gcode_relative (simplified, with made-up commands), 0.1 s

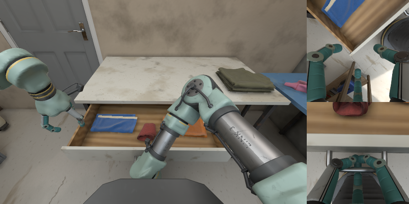R 397 25 687, 54 0 -84, -41 -87 -27, 0, tips 0 -5 146, 4 4 145, -7 4 146. L 443 318 919, 17 0 -99, -25 -97 -4, 79, tips 0 48 147, 41 -24 147, -41 -24 147. Base. Head 0 40. Camera 110 3 1296, 76 0 -65, 0 -100 0

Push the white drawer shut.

T1 G91 G1 X3.8 Y0.2 Z0.3 A0.0 B0.0 C0.0 S35.4
T2 G91 G1 X0.0 Y0.0 Z0.0 A0.0 B0.0 C0.0 S79.4
